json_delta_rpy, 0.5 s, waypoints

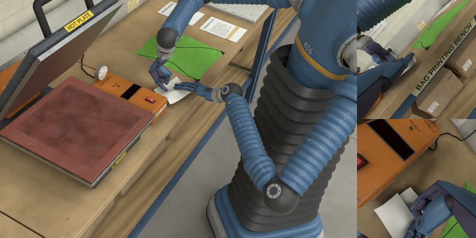R 555 -231 888, -38 39 -84, 59 -60 -55, 0, tips 22 47 90, 14 48 144, 7 34 81, -9 31 71. L 428 -164 824, 15 -22 -96, -53 81 -27, 31, tips 62 -120 84, 27 -160 111, 4 -172 118, -18 -163 112. Camera 1073 1242 2157, -27 -68 -68, -95 28 11

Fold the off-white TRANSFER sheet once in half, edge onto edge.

{"right": {"position": {"x": 5.5, "y": 1.7, "z": 19.0}, "rotation": {"roll": -0.1, "pitch": 0.0, "yaw": 0.0}, "thumb": {"thumb_x": 0.3, "thumb_y": 0.1, "thumb_z": -0.1}, "index": {"index_x": 1.0, "index_y": -4.6, "index_z": -2.0}, "middle": {"middle_x": -0.1, "middle_y": -0.2, "middle_z": -0.3}, "ring": {"ring_x": -0.1, "ring_y": -0.3, "ring_z": 0.2}}, "left": {"position": {"x": 0.0, "y": 0.0, "z": -0.1}, "grip": 0.26, "index": {"index_x": 0.1, "index_y": -0.5, "index_z": -0.6}, "middle": {"middle_x": 0.8, "middle_y": 0.3, "middle_z": 0.1}, "ring": {"ring_x": 0.0, "ring_y": 0.6, "ring_z": 0.6}}}
